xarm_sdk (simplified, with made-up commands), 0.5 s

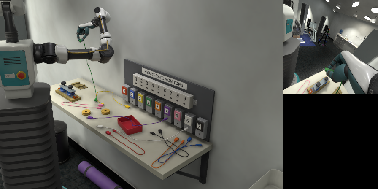R 356 -369 1325, -10 36 -93, 36 88 30, 0, tips 15 36 124, 16 56 125, 6 45 63, -10 43 56, -22 42 51. Base. Camera -1737 -343 1829, 89 -19 -41, -21 -98 1
arm.set_servo_cartesian([356.4, -368.7, 1324.7, 162.1, -12.5, 161.8])
arm.set_gripper_position(0)
arm.move_thumb(14.9, 36.5, 123.8)
arm.move_index(16.2, 56.5, 125.1)
arm.move_middle(6.4, 45.1, 63.0)
arm.move_ring(-9.9, 42.9, 55.8)
arm.move_little(-21.9, 42.1, 51.0)
base.move(0.0, 0.0, 0.0)

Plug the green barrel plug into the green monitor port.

arm.set_servo_cartesian([357.9, -372.9, 1393.1, 156.0, -3.9, 161.7])
arm.move_thumb(19.0, 67.0, 109.0)
arm.move_index(21.9, 28.1, 109.9)
arm.move_middle(6.4, 45.1, 62.8)
arm.move_ring(-10.0, 43.2, 55.6)
arm.move_little(-21.4, 41.7, 50.9)
base.move(0.1, 0.1, 0.0)
